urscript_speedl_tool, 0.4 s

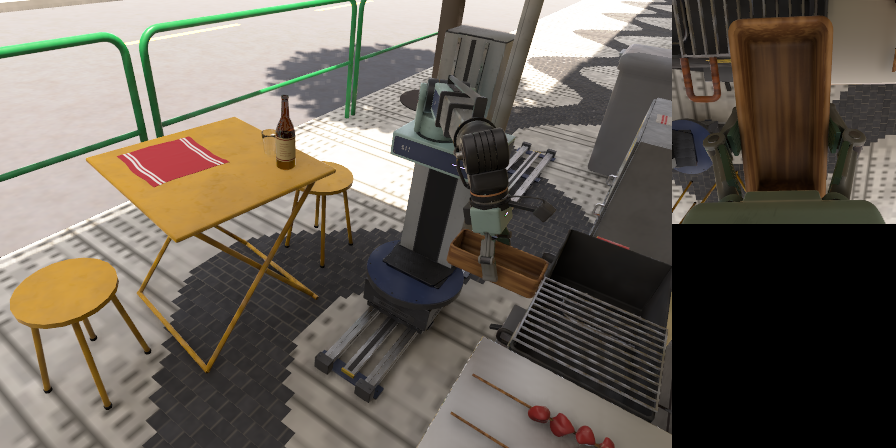R 339 528 630, 30 93 -20, -58 1 -82, 74. Camera 796, 3 58 81, 100 -5 0

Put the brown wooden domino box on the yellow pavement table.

speedl(in_tool([-0.230, 0.001, -0.057, -0.21, -0.01, 0.55]), a=5)
rq_move(83)
